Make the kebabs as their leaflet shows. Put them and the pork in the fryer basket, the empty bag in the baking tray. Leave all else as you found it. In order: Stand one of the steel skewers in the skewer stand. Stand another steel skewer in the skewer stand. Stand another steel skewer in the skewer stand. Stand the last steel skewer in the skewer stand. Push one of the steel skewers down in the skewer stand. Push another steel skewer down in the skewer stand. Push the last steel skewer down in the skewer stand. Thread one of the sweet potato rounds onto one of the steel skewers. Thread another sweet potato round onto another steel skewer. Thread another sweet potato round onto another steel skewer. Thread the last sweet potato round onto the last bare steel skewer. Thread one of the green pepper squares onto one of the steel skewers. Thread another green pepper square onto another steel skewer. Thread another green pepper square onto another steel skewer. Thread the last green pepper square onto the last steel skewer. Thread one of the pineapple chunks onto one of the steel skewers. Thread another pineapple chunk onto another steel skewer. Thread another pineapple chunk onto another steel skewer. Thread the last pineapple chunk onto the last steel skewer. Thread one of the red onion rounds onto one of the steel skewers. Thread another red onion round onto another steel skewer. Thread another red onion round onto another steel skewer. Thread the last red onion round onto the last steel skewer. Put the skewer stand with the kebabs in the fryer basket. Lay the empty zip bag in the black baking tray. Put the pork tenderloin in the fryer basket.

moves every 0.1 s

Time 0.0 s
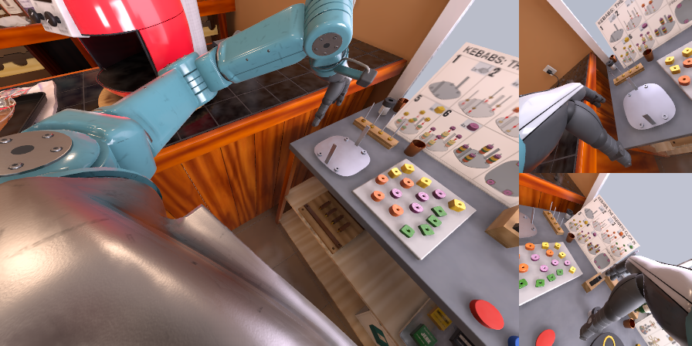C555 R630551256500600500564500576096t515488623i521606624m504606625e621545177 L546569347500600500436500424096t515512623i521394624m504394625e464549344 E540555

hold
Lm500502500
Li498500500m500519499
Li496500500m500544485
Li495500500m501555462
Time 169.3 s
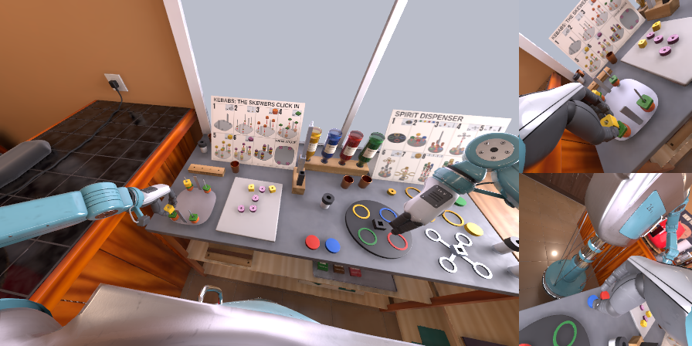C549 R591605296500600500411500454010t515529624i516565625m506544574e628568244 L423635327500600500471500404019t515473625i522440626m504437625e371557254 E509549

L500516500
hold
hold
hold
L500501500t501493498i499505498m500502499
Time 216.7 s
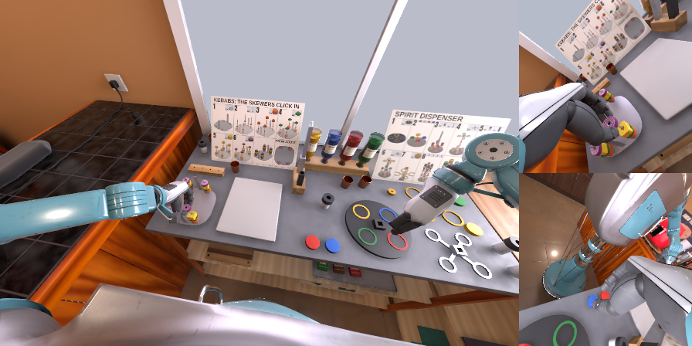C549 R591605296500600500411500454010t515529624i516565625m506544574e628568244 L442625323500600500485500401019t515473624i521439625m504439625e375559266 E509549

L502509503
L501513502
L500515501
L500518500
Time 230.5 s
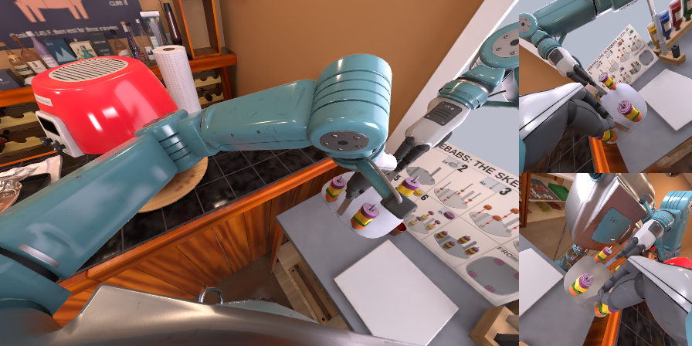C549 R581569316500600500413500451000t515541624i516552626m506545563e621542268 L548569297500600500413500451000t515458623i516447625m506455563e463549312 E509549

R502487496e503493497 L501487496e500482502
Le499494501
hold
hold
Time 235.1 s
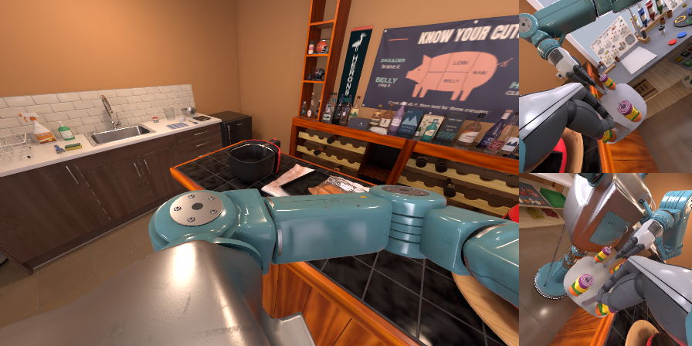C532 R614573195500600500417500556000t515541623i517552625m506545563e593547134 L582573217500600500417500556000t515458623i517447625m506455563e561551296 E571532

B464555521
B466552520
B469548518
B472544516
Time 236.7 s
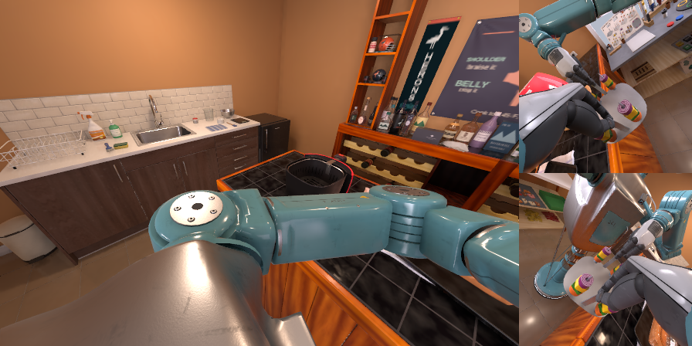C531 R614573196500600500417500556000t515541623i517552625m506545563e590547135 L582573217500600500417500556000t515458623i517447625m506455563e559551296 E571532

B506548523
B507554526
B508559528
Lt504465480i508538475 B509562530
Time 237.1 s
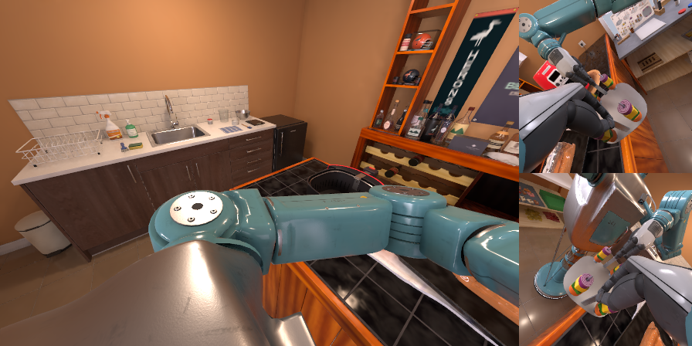C531 R614573195500600500417500556000t515541623i517552625m506545563e590547133 L582573217500600500417500556000t515458623i517447625m506455563e559551295 E571532

B509565532
B509567533
B509568533
B509568533
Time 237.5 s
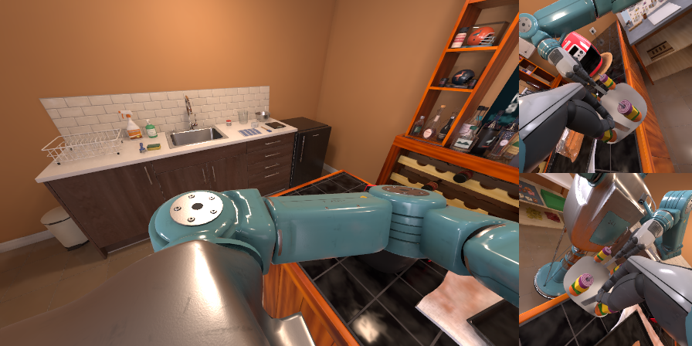C532 R614573195500600500417500556000t515541623i517552625m506545563e590547132 L582573217500600500417500556000t515458623i517447625m506455563e559551294 E571532

B508567532
Rt506536480i509461475 B508565531
B508562530
B508558529
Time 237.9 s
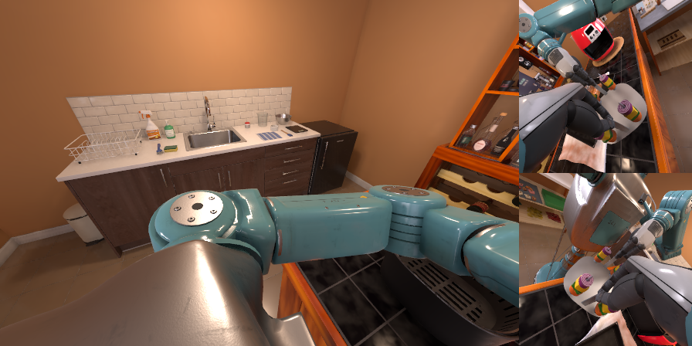C532 R614573195500600500417500556000t515541624i516552626m506545563e590547133 L582573217500600500417500556000t515458623i517447625m506455563e559551295 E571532

B507553526
B507547523
B506540519
B505533516
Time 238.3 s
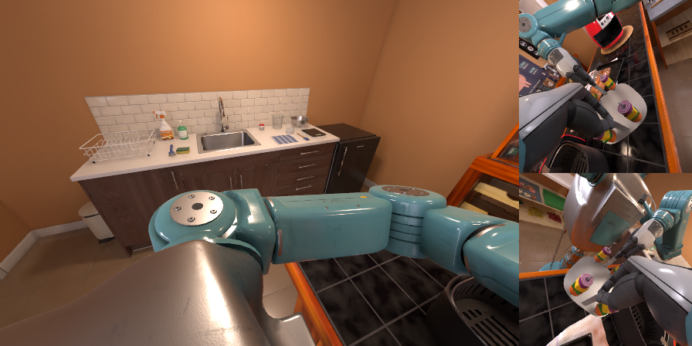C532 R614573195500600500417500556000t515541624i517552626m506545563e590547135 L582573217500600500417500556000t515458623i517447625m506455563e559551296 E571532

B504525512
B503517509
B501509505
hold
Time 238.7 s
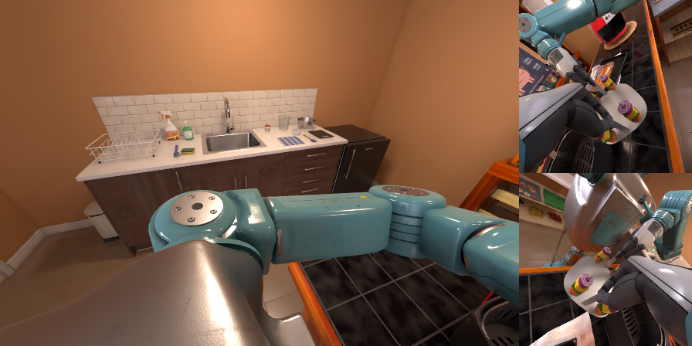C532 R614573195500600500417500556000t515541624i517552626m506545563e591547137 L582573217500600500417500556000t515458623i517447625m506455563e558551298 E571532

hold
hold
hold
hold
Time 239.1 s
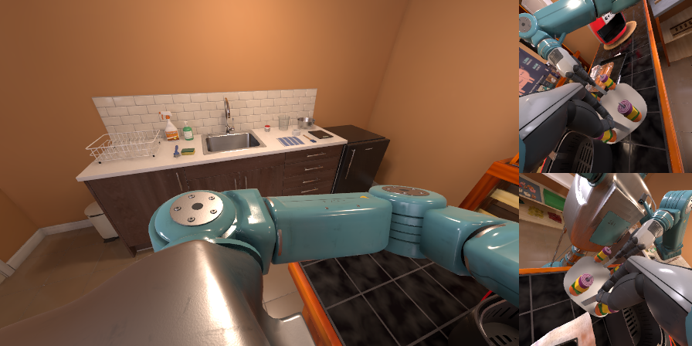C532 R614573195500600500417500556000t515541624i517552626m506545563e590547137 L582573217500600500417500556000t515458623i517447625m506455563e558551299 E571532

hold
hold
R500499500 L500499500 E498500
E485502
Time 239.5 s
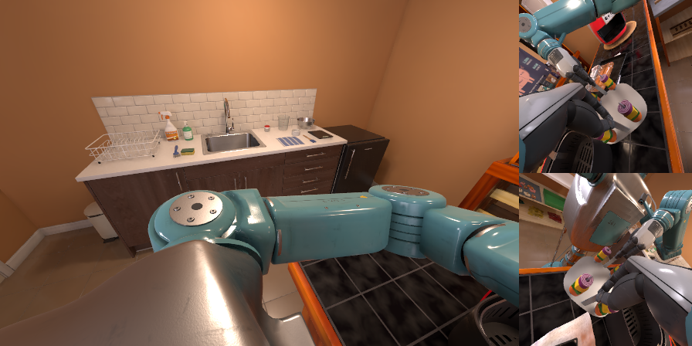C532 R614573196500600500417500556000t516541624i517552626m506545563e591547138 L582573217500600500417500555000t515458623i517448625m506455563e557551299 E571532

E460506
E428511
E397515
E371519
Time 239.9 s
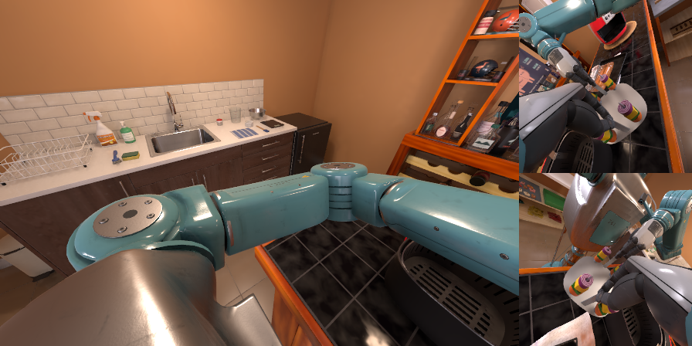C534 R618572234500600500404500526000t516541624i517551626m506545563e615546171 L581572244500600500403500526000t515458623i517448625m506455563e531550313 E552534

L499499500 E355522
E348523
Ri509462475 Li508537475 E352522
Rt505535479i509461474 Li508536475 E365520
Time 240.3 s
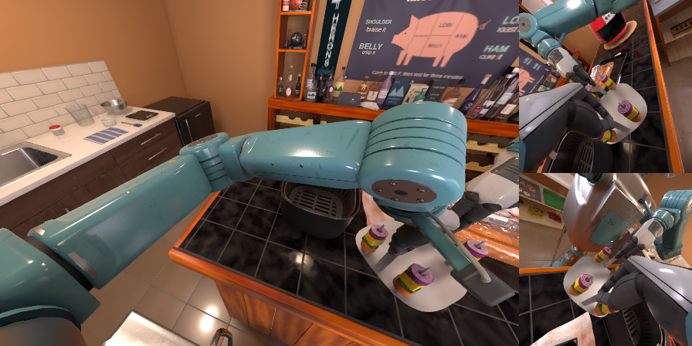C540 R590570304500600500407500462000t516541624i517552626m506545563e626543252 L555570290500600500408500461000t515458623i517448625m506455563e473548314 E515540

Lt505465479i508537476 E388516
Ri509462474 Lt505466479i508536477 E419512
Lt505465479i509536476
hold
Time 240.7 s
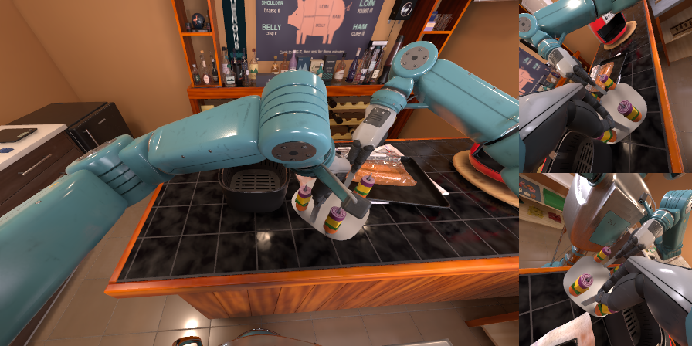C543 R559569330500600500426500433000t515540624i517551625m506545563e610542293 L531569304500600500426500433000t516458623i516447625m506455563e446547300 E495543

Ri509463475 Lt505466480
Rt506535479
hold
Ri509464475 Li509536476
Rt505534479 Lt504467479
R499498501500501500500t505535479 L497499501500501500500t504466479
R494498505500504500500i509463475 L489498508500504500500
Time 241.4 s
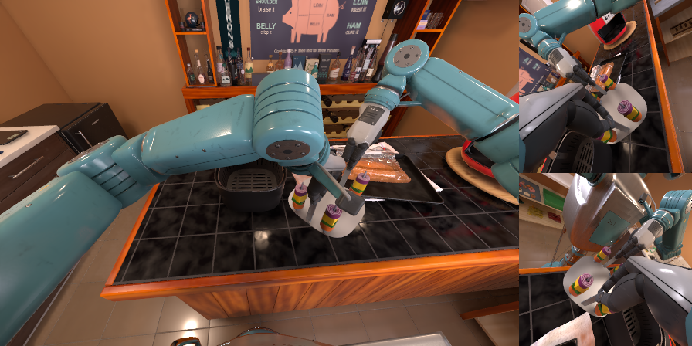C543 R558569331500600500426499433000t516540623i517551625m506545563e609542295 L530568305500600500427500432000t515458623i517448625m506455563e444547299 E494543

R487498509500508500500t505535480 L479498517500508501500
R480497514500511500500 L470498526500512500500
R475497517500514500500i509462475 L464497532500514500500t505465480i509537476
R473497518501515500500t506536480 L461497534500515500500i509536476
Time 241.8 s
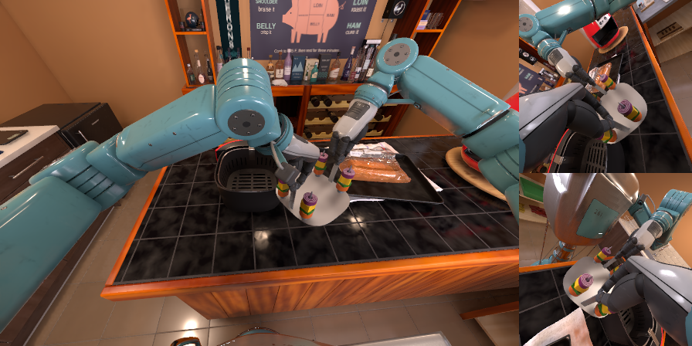C543 R550568336499600499417499445000t516540623i517551625m506545563e605542298 L519568315500600500417500444000t516459623i517448625m506455563e432549298 E494543

R472497518501515500500 L462497535500515500500i508537476
R472497517500515500500 L462497535499515500500
R472497517500516500500 L463497535499516501500
R471497517501516500500 L463497536500516501500
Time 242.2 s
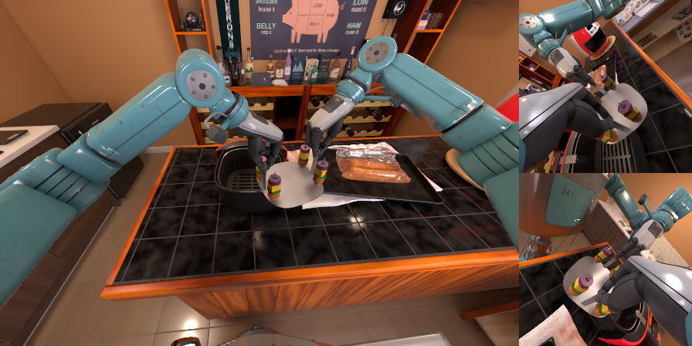C543 R538567343499600499407499464000t516540623i517551625m506545563e599541302 L503567330500600499407500464000t516459623i517448625m506455563e422551296 E494543

R471496517501516500500e485494508 L464497536501515500500
R470496517500515500500e484494507 L465497535501515500500
R469497516500515500500e482495508 L465497535501515501500
R470498516501515500500e483496507 L466497535500515501500
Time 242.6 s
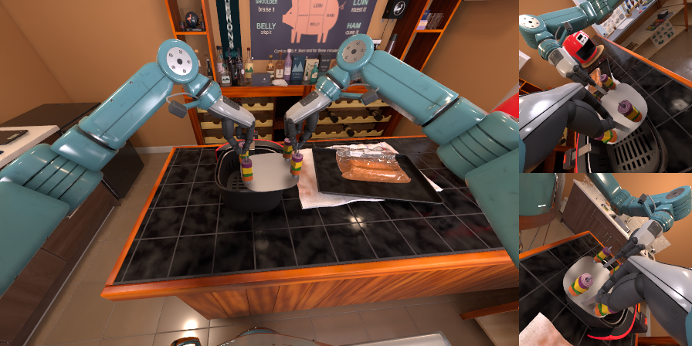C543 R526567351500600499401499486000t516540623i517551625m506545563e592540305 L488567345500600500401500486000t516459623i517448625m506455563e422548296 E494543

R472496515501514500500e483495506 L469497534500514501500
R477497512501512500500e485494506 L476498527501512501500
R483498508500509500500 L483498518501508501500
R492498504 L491498509501504501500
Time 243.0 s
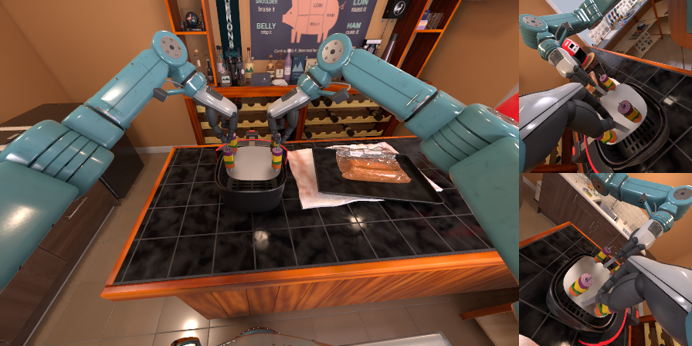C543 R516566356500600499400500503000t516540623i517551625m506545563e585538308 L478566357500600499400500503000t516459623i517448625m506455563e430540299 E494543

hold
hold
hold
R500499499
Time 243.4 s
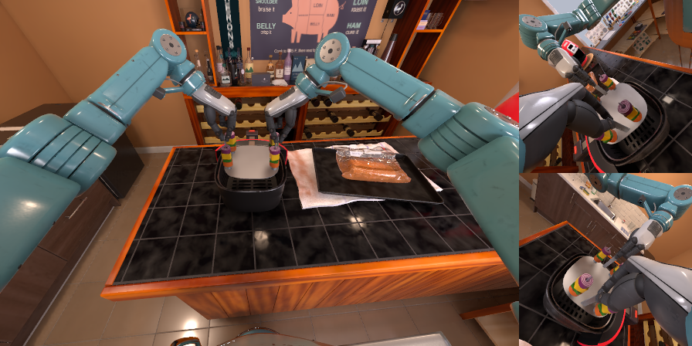C543 R515566356499600500400499504000t516540623i517551625m506545563e585538308 L477566358500600500400500504000t516459623i517448625m506455563e431538299 E494543

hold
hold
hold
hold
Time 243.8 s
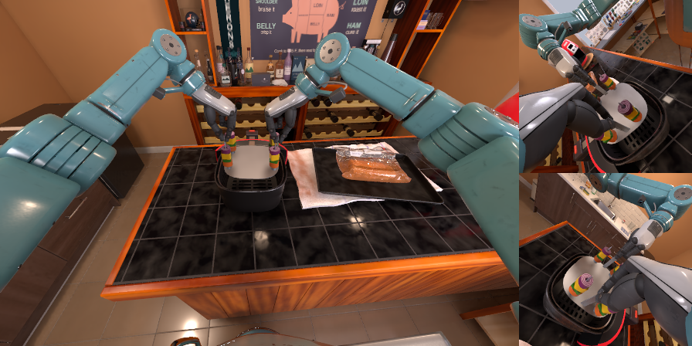C543 R515566356499600500400499504000t516540623i517551625m506545563e585538308 L477566358500600500400500504000t516459623i517448625m506455563e431539299 E494543

R499501500500498500500 L498501497500498500500
R497504500500496500500 L496504494500496500500
R497507500500495499500 L496508493500496500500
R498510500501496499500 L497511495500497500500
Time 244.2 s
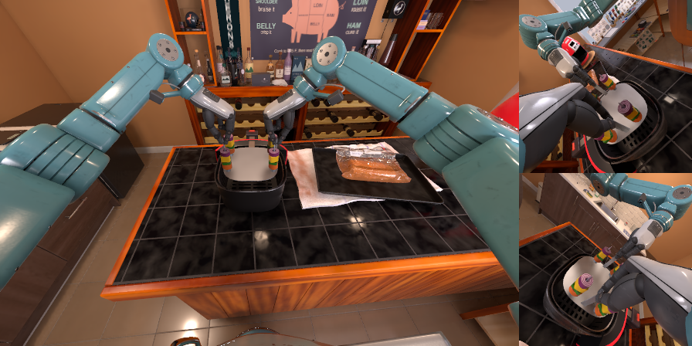C543 R514568356500600499400500500000t516540623i517551625m506545563e583539308 L476568356500600500400500500000t516459623i517448625m506455563e427542298 E494543

R500516500 L499517497
R501522500 L500522499
R501526501 L500526501
R500528501500500500500 L499528501
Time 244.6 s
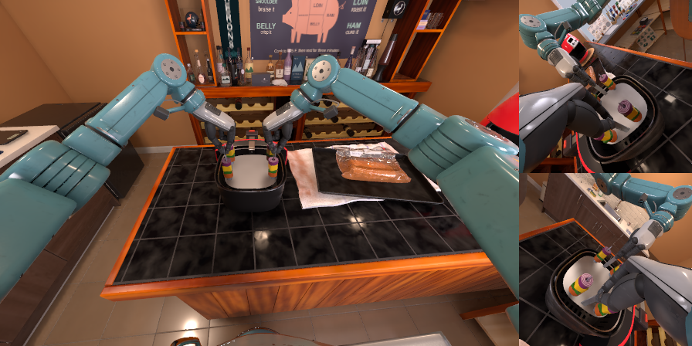C543 R514577357500600500400500498000t516540623i517551625m506545563e583543308 L476577356500600500400500498000t516459623i517448625m506455563e424549297 E494543

R500529502 L499529501
R501529502e501511499 L499529501
R501528502 L500528502
R501525502 L500526502
